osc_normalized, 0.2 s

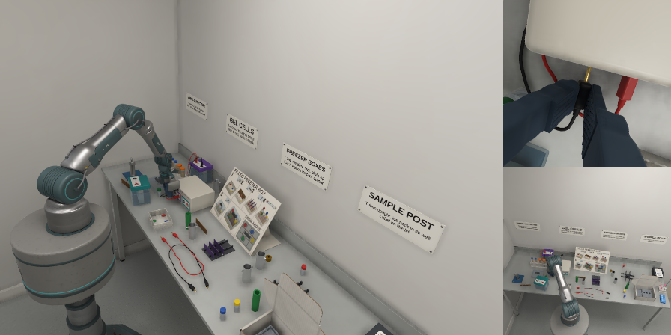R 571 318 894, 11 1 -99, 2 -100 0, 11. Base. Camera -20 -1203 1920, 55 70 -45, 81 -58 8

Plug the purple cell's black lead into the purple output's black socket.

[0.059, 0.007, 0.004, 0.000, 0.000, 0.000, 1.00, 0.000, 0.000, 0.000]
